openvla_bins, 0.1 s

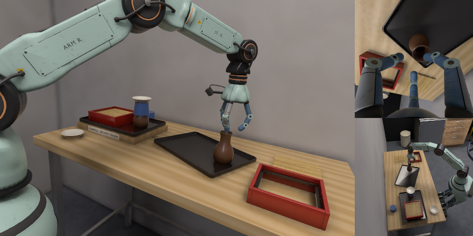R 189 29 758, -7 96 26, 59 -17 79, 49, tips 0 -33 146, 28 16 146, -27 16 146. Base. Camera 355, 8 -96 -25

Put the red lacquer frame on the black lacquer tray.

135 132 111 128 126 127 89 128 128 129 130 129 129 126 129 129 128 128 128
